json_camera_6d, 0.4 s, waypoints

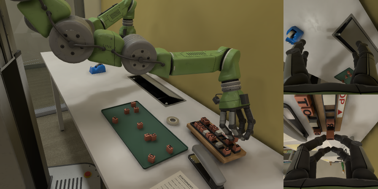R 318 135 641, 16 99 -3, 92 -14 37, 15, tips 18 -16 146, 18 15 146, -18 7 143, -18 -7 143. L -87 -255 1170, -6 88 48, 95 20 -24, 126, tips 18 74 147, 18 -74 147, -18 -74 147, -18 74 147. Base. Camera 504, 6 -88 -48
{"right": {"position": [0.318, 0.135, 0.641], "rotation": [-0.365, 0.090, 0.927, 0.917, -0.136, 0.374], "gripper": 0.015, "thumb": [0.018, -0.016, 0.146], "index": [0.018, 0.015, 0.146], "middle": [-0.018, 0.007, 0.143], "ring": [-0.018, -0.007, 0.143]}, "left": {"position": [-0.087, -0.255, 1.170], "rotation": [0.309, -0.439, 0.844, 0.949, 0.197, -0.245], "gripper": 0.126, "thumb": [0.018, 0.074, 0.147], "index": [0.018, -0.074, 0.147], "middle": [-0.018, -0.074, 0.147], "ring": [-0.018, 0.074, 0.147]}, "base": [0.000, 0.000, 0.000]}

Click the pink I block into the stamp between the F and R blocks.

{"right": {"position": [0.318, 0.137, 0.642], "rotation": [-0.368, 0.094, 0.925, 0.914, -0.144, 0.379], "gripper": 0.001, "thumb": [0.018, -0.010, 0.144], "index": [0.018, 0.006, 0.143], "middle": [-0.018, 0.006, 0.143], "ring": [-0.018, -0.007, 0.143]}, "left": {"position": [-0.087, -0.255, 1.171], "rotation": [0.309, -0.439, 0.844, 0.949, 0.198, -0.245], "gripper": 0.126, "thumb": [0.018, 0.074, 0.147], "index": [0.018, -0.074, 0.147], "middle": [-0.018, -0.074, 0.147], "ring": [-0.018, 0.074, 0.147]}, "base": [0.000, 0.000, 0.000]}
